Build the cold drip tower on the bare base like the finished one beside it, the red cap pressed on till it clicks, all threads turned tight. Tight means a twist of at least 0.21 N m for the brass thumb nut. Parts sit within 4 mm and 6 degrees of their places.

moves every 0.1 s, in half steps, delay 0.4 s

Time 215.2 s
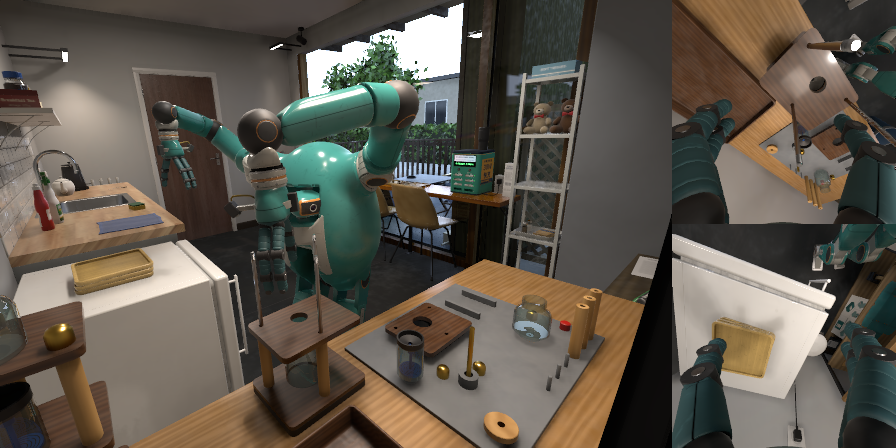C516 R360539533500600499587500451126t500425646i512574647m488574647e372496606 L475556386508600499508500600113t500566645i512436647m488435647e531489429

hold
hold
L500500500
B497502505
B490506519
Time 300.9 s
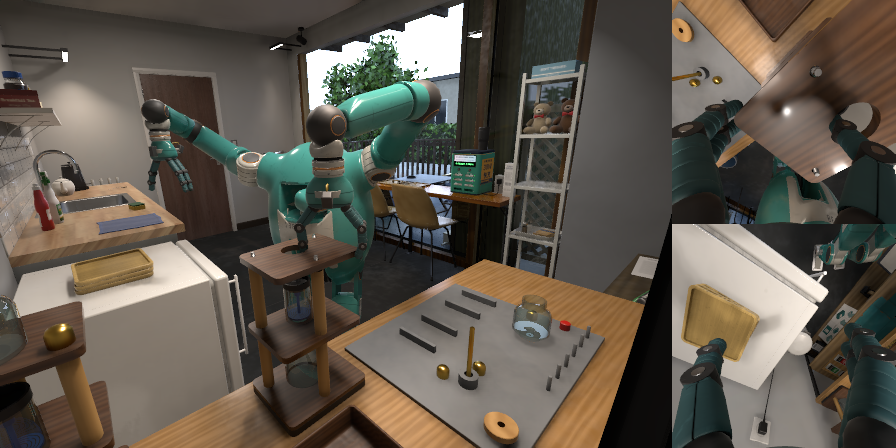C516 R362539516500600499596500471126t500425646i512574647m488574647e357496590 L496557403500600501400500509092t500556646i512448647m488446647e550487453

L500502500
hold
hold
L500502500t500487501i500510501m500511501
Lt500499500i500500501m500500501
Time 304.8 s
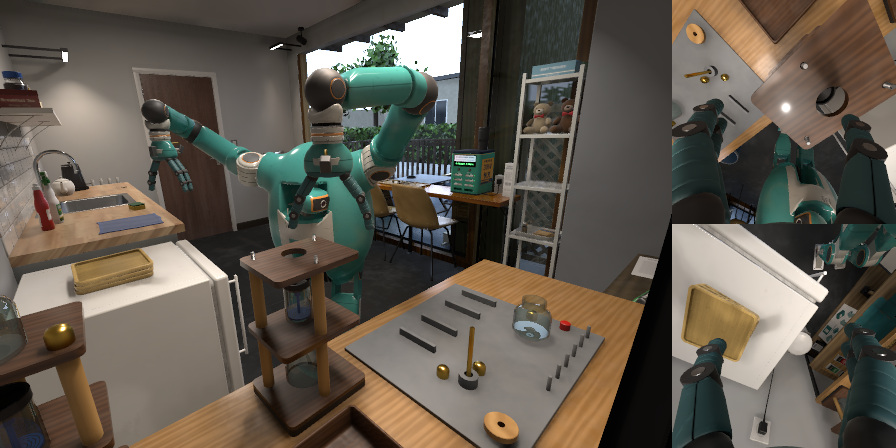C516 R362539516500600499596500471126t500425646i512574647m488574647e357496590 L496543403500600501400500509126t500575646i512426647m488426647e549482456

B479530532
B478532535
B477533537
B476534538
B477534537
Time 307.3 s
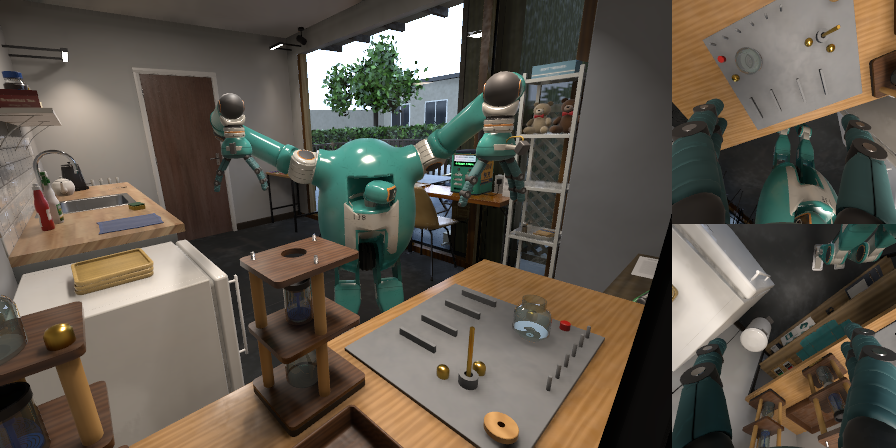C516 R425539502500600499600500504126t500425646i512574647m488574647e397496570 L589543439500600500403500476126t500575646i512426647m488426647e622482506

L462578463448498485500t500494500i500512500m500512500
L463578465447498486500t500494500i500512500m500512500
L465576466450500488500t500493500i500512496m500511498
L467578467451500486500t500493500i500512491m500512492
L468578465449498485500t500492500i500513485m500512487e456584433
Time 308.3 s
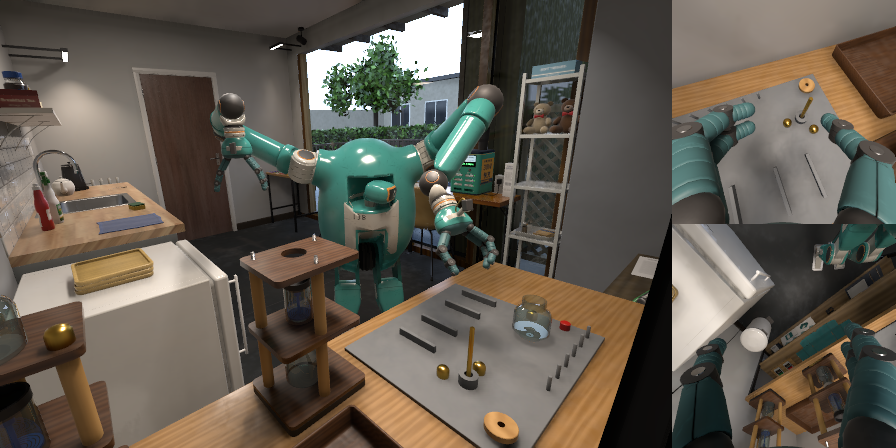C516 R425539502500600499600500504126t500425646i512574647m488574647e397496570 L574580421522565428404503473069t500550646i512464638m488463640e605490494

L483540483473500492500t500491493e447572491
L492518490485500495500t500493498m500502500e461534498
Lt500495500i500501500m500501500
L501500498t500494500
Lt500495499m500501499
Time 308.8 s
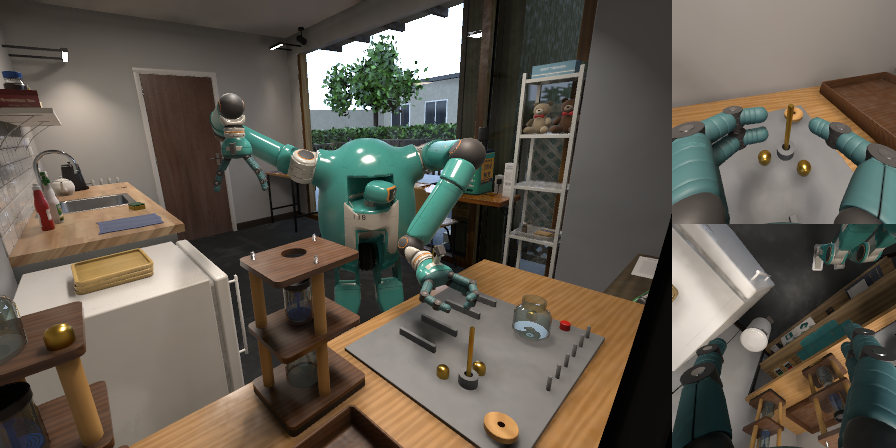C516 R425539501500600499600500504126t500425646i512574647m488574647e397496570 L565599410528525407404500471038t500533632i512476631m488477631e589524481

Lt500499500m500501500
Lt500500499i500501500
Lt500499500i500500501m500499500
Lt500499500i500500501m500499500
Li500499500
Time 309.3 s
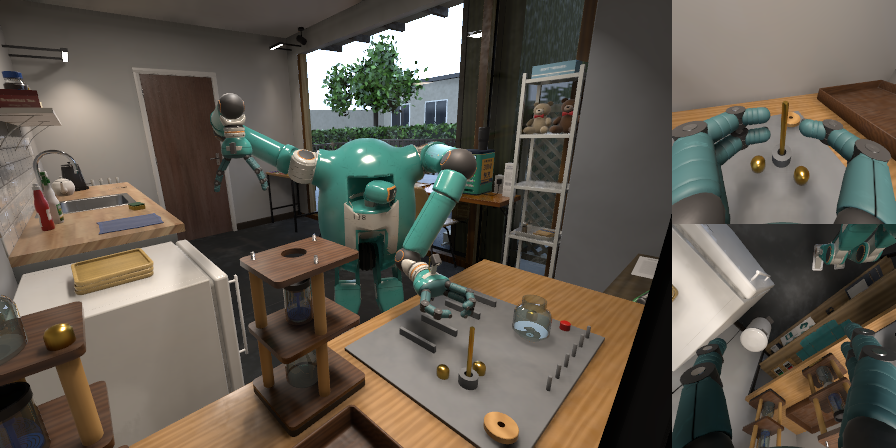C516 R425539502500600499600500504126t500425646i512574647m488574647e397496570 L564601409528518406404500471027t500523629i512479630m488479631e584528481

L503504488i500500499
L505512471498498499500
L508520460
L510520454
L511516461
L509512471
L506508483
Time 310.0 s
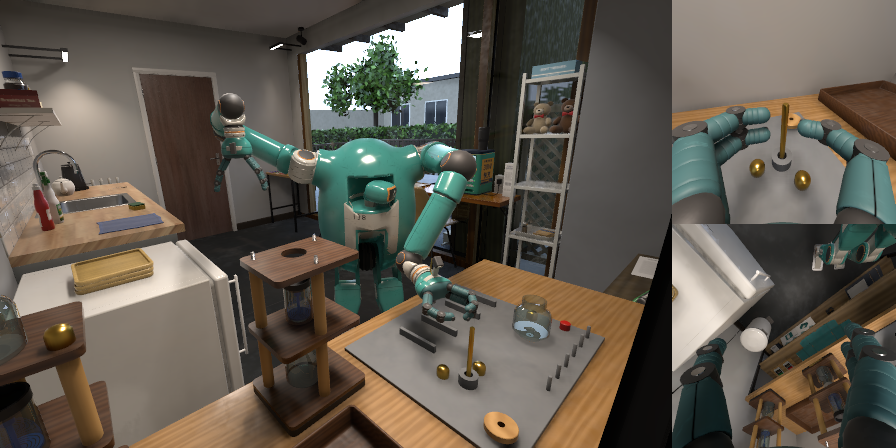C516 R425539502500600499600500504126t500425646i512574647m488574647e397496570 L564602406529517406405500470026t500522629i512479630m488479631e584530481

hold
hold
hold
hold
L498498504
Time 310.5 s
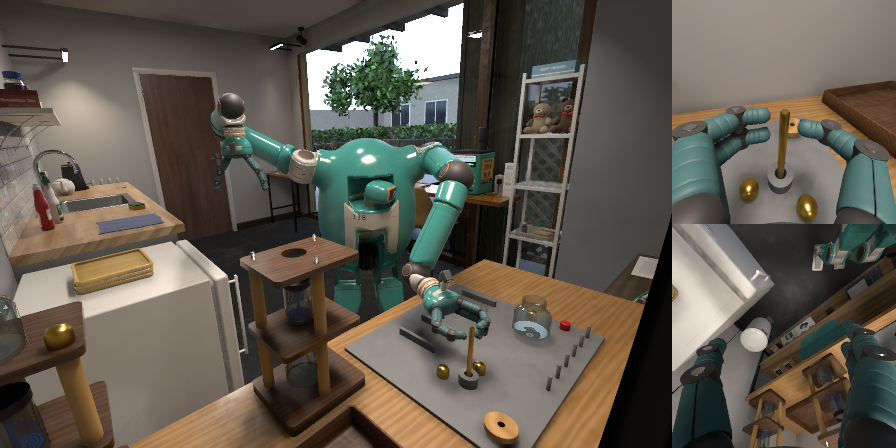C516 R425539502500600499600500504126t500425646i512574647m488574647e397496570 L567606397530517406405500470026t500522629i512479630m488479631e584537481

L497494505
L497496505
L499498502
hold
hold
hold
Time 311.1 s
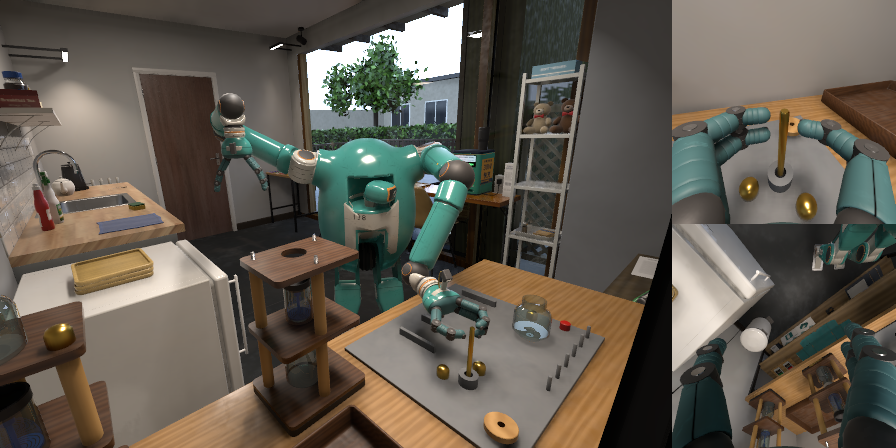C516 R425539502500600499600500504126t500425646i512574647m488574647e397496570 L567605398529517406405500470026t500522629i512479630m488479631e584536481

Lt500495500i500504500m500505500
hold
Li500504500m500505500
Lt500497500i500504500m500505500
Li500504500m500505500
Lt500497500i500504500m500505500
Lt500497500i500504500m500505500
Lt500496500i500504500m500505500
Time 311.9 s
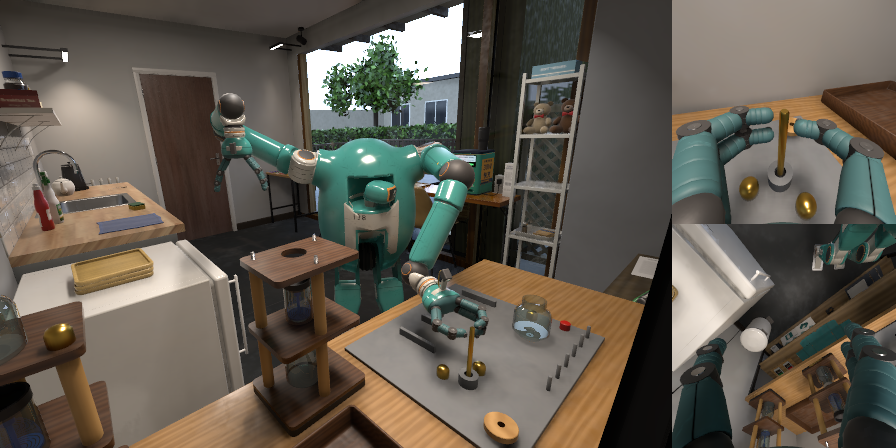C516 R425539502500600499600500504126t500425646i512574647m488574647e397496570 L566605398529517406405500470018t500518629i512482630m488483631e584536481

Lt500496500i500504500m500505500
Lt500496500i500504500m500505500
Lt500496500i500504501m500502500
Lt500501499i500504500m500500499
Lt500499499i500500501m500502499
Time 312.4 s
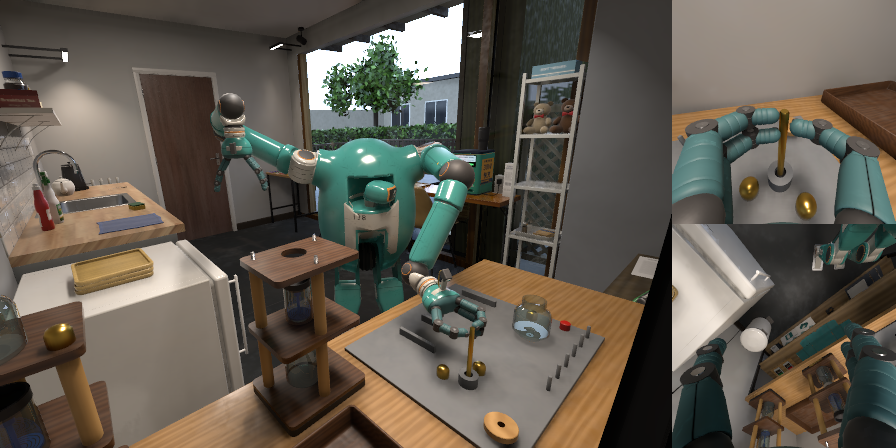C516 R425539502500600499600500504126t500425646i512574647m488574647e397496570 L566605398529517406405500470008t500514629i512488630m488490631e584536481

Lt500497498i500501498m500503498
Lt500495498i500502498m500504498
hold
Li500503498
hold
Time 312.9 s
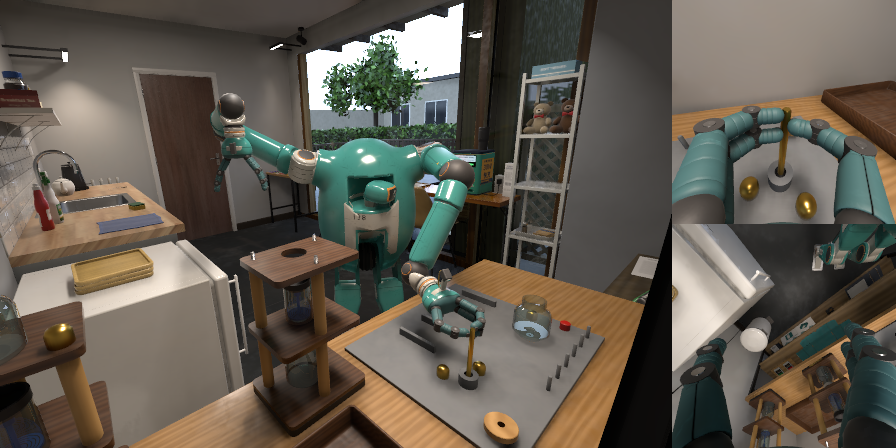C516 R425539502500600499600500504126t500425646i512574647m488574647e397496570 L566605398529517406405500470003t500512630i512492631m488492631e584536481

hold
hold
Lt500498498i500502499m500502499
Lt500500499i500501500m500501500
Lt500502500i500498500m500498500
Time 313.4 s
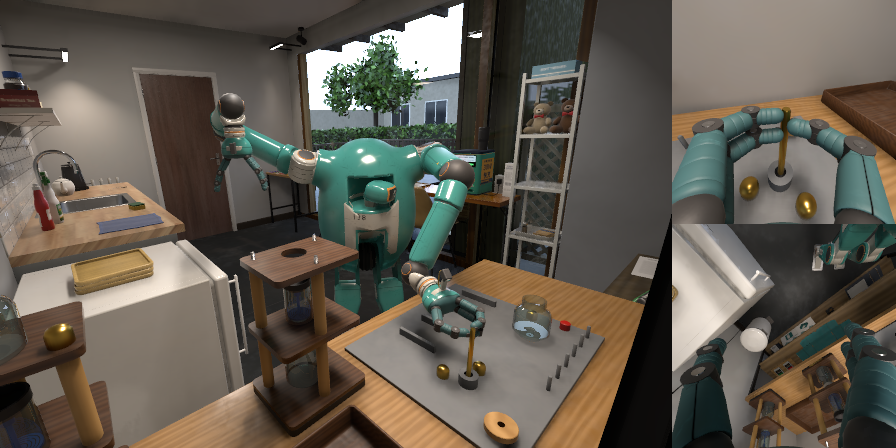C516 R425539502500600499600500504126t500425646i512574647m488574647e397496570 L566605398529517406405500470003t500512630i512491631m488492631e584536481

Lt500503500i500497500m500497500
Lt500504500i500495500m500494500
Lt500510501i500489500m500488500
Lt500508500
hold
hold
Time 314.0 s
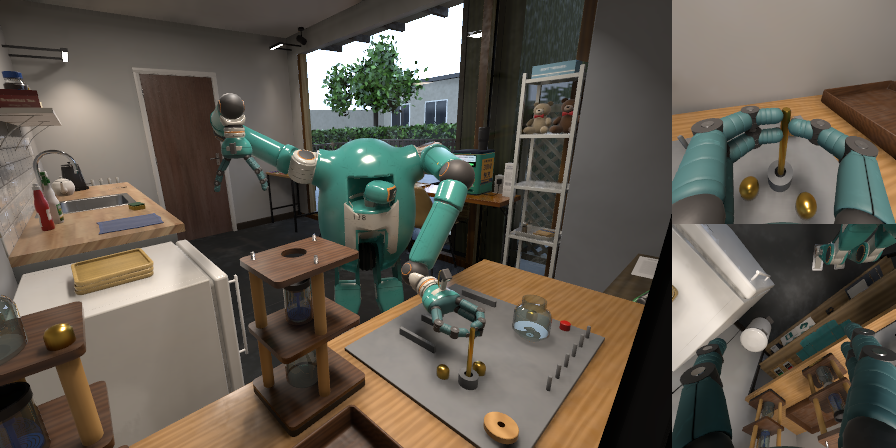C516 R425539502500600499600500504126t500425646i512574647m488574647e397496570 L566605398529517406405500470005t500514630i512490631m488491631e584536481

Lt500500499
hold
hold
L498496510
L494490523
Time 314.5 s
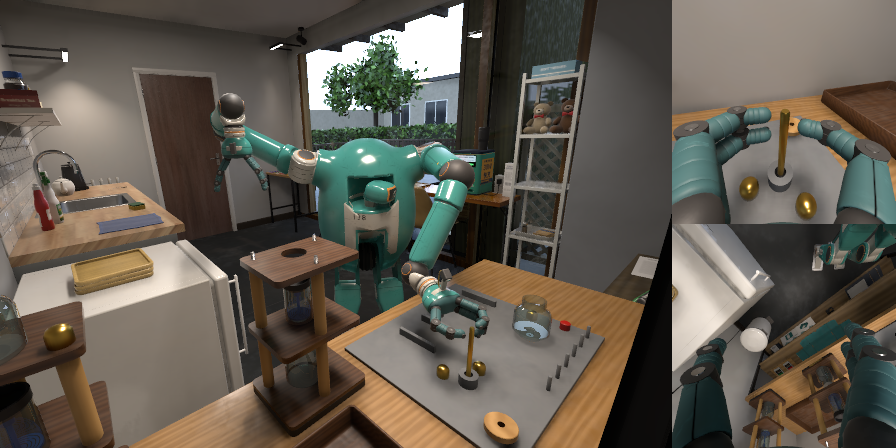C516 R425539502500600499600500504126t500425646i512574647m488574647e397496570 L566605398529517406405500470026t500522630i512479631m488479631e584536481

L489484534
L489482539
L489484537
L489486533
L492492523
hold
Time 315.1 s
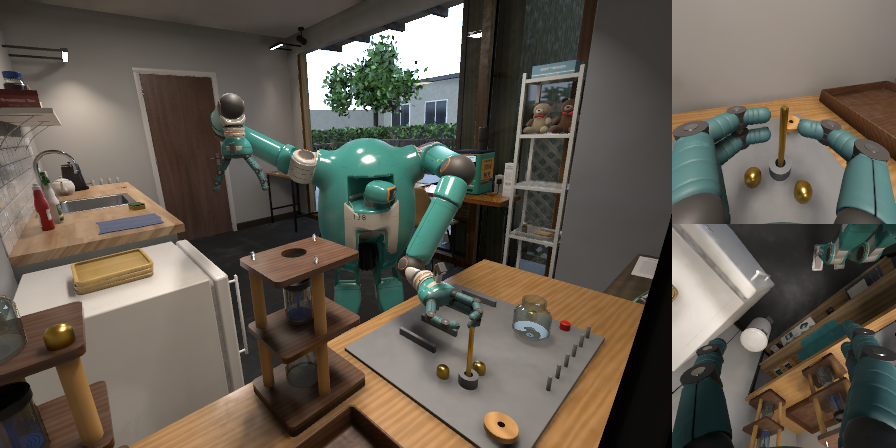C516 R425539502500600499600500504126t500425646i512574647m488574647e397496570 L565603403529517406404500470026t500522629i512479631m488479631e584533481

hold
hold
hold
hold
L506508483501500503500e496504500
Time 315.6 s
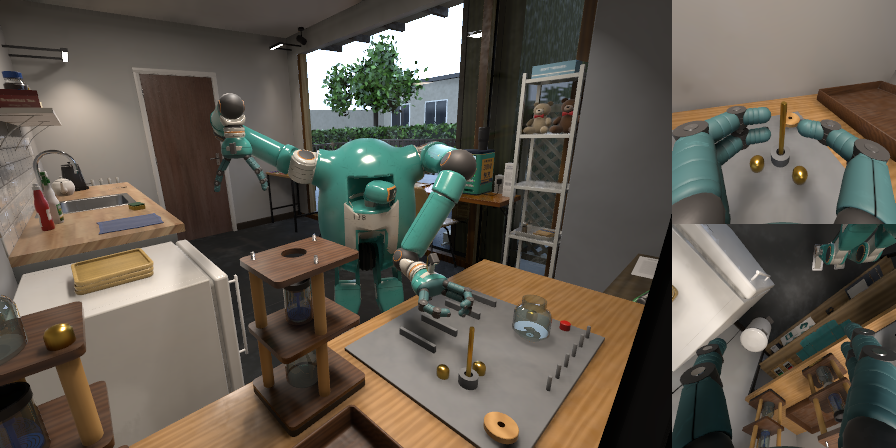C516 R425539502500600499600500504126t500425646i512574647m488574647e397496570 L563600409529517406405500470026t500522629i512479631m488479631e584529481

L510518465
L514522456
L515522454500502500500
L511518461
L508512473
L505506485
hold
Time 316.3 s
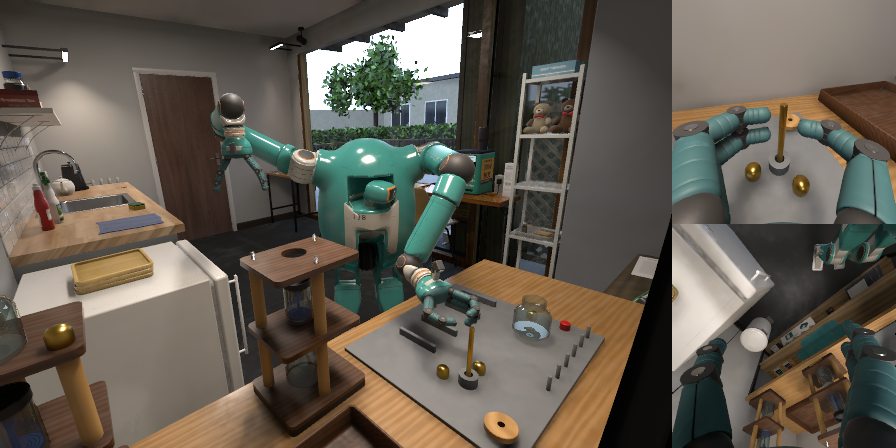C516 R425539502500600499600500504126t500425646i512574647m488574647e397496570 L565604403529517406405499470026t500522629i512479631m488479631e584532481

hold
hold
hold
L497498505
L496496509
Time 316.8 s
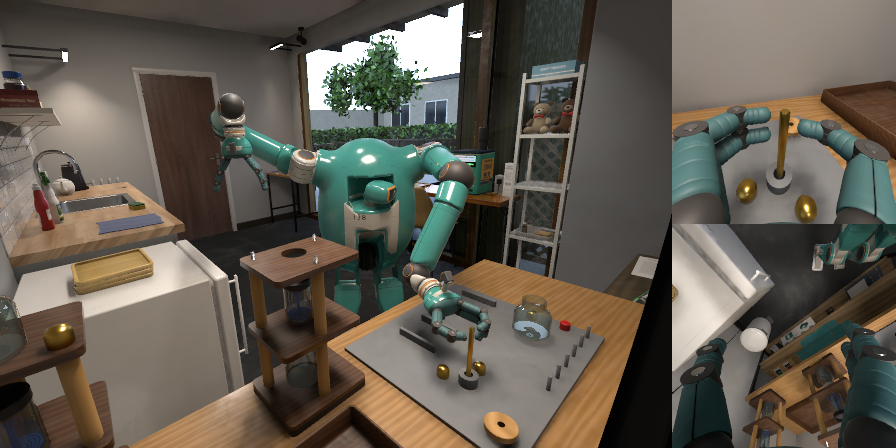C516 R425539502500600499600500504126t500425646i512574647m488574647e397496570 L567606396529517406404499471026t500522629i512479631m488479631e584537481

L497496507
hold
hold
hold
hold
Lt500494500i500505500m500505500
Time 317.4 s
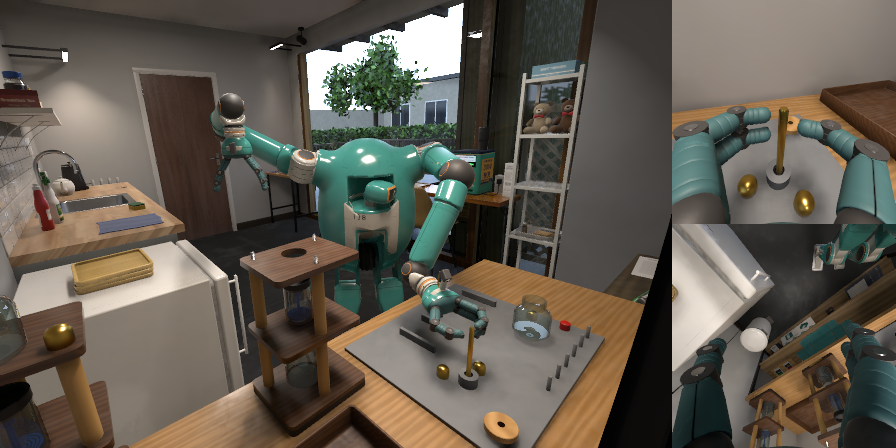C516 R425539502500600499600500504126t500425646i512574647m488574647e397496570 L566606398528517406404499471026t500522629i512479631m488479631e584536481

hold
Li500505500m500505500
Lt500497500i500505500m500505500
Li500505500m500505500
Lt500498500i500505500m500505500
Lt500497500i500505500m500505500
Lt500496500i500505500m500505500
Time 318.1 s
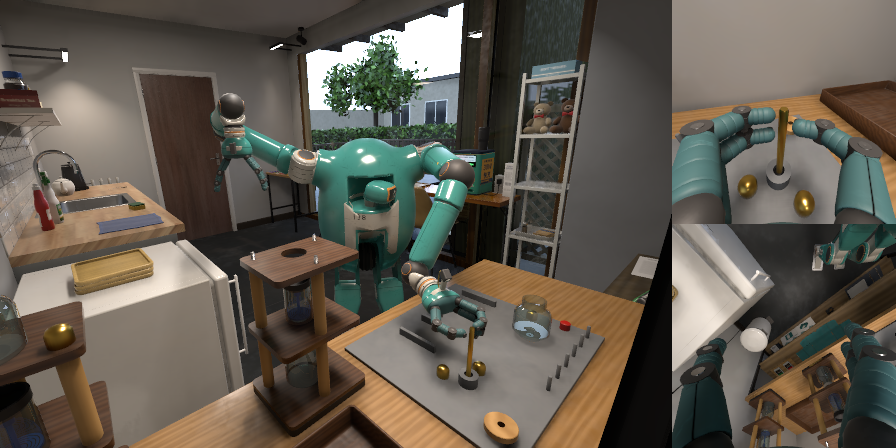C516 R425539502500600499600500504126t500425646i512574647m488574647e397496570 L566606398528517406404499471015t500517629i512484631m488484631e584536481

Lt500496500i500505500m500505500
Lt500496500i500505500m500505500
Lt500500499i500501499m500501499
Lt500498498i500502498m500502498
Lt500496496i500503497m500503497
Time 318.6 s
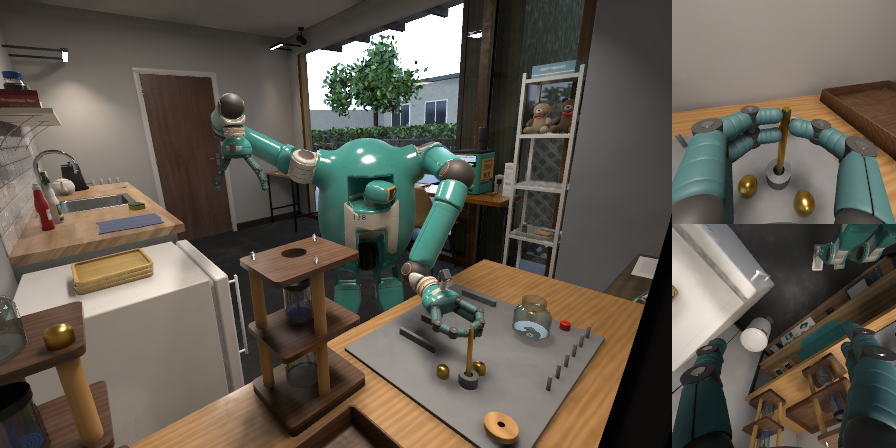C516 R425539502500600499600500504126t500425646i512574647m488574647e397496570 L566606398528517406404499471004t500513630i512491631m488491631e584536481

Lm500502498
Lt500495497i500504498m500503499
hold
hold
hold
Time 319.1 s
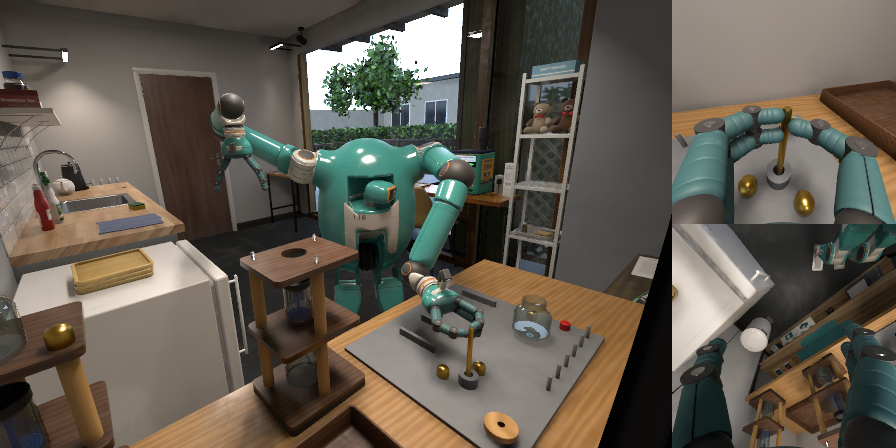C516 R425539502500600499600500504126t500425646i512574647m488574647e397496570 L566606398528517406404499471003t500513630i512492631m488493630e584536481

Lt500497499i500502499m500501500
Lt500500499i500500499m500500499
Lt500502500i500498500m500498500
Lt500503500i500497500m500497500
Lt500505500i500493500m500493500
Lt500509500i500488500m500488500
Lt500507500
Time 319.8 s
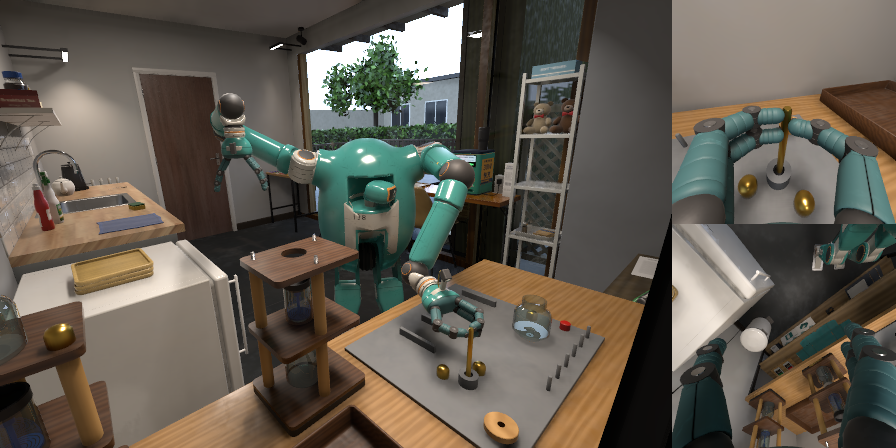C516 R425539502500600499600500504126t500425646i512574647m488574647e397496570 L566606398528517406404499471003t500513630i512492631m488493630e584536481

hold
Lt500501500
hold
hold
hold
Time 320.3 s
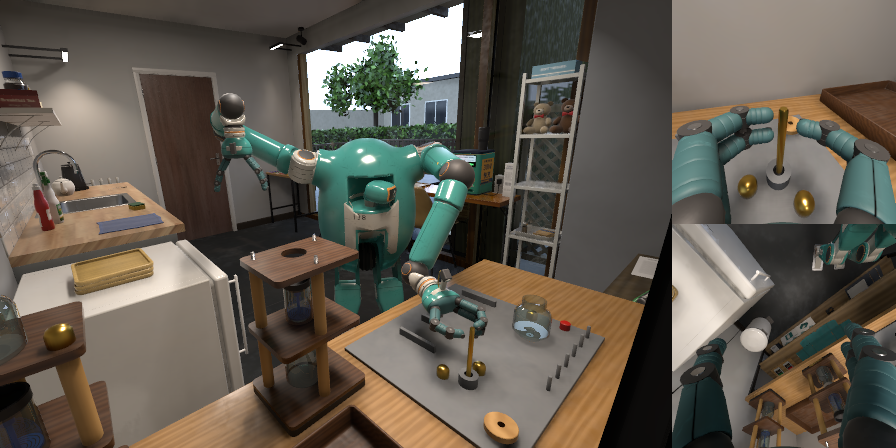C516 R425539502500600499600500504126t500425646i512574647m488574647e397496570 L566606398528517406404499471023t500522630i512481631m488481630e584536481

L498496508
L494490523
L490484535
L489482539
L489484537
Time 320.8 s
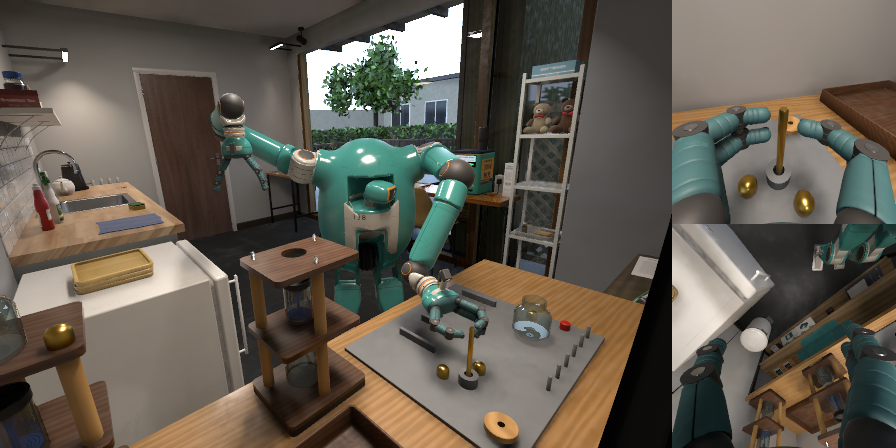C516 R425539502500600499600500504126t500425646i512574647m488574647e397496570 L566606398528517406404499471026t500522630i512479631m488480630e584536481

L489486533
L494490523
hold
hold
hold
